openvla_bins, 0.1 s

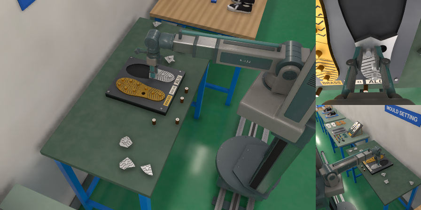R -20 -172 1530, 1 61 79, 39 -73 56, 24. Base. Camera 2009, -1 -61 -79

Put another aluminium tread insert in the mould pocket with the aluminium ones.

129 121 120 128 128 128 89 128 128 128
